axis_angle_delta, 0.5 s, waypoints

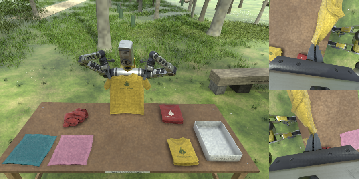R 376 -143 1104, 17 32 -93, 98 -1 18, 3. L 373 159 1104, 18 -32 -93, -98 -5 -17, 3. Base. Camera 1635 64 1803, -84 1 -54, -1 100 2

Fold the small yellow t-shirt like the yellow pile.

right position: -6.3 -0.2 5.7; rotation: 0.89 -0.46 0.03 3.2; gripper: 0.3
left position: -6.2 -0.1 5.8; rotation: -0.84 -0.54 0.02 3.0; gripper: 0.3
base: 0.0 0.0 0.0
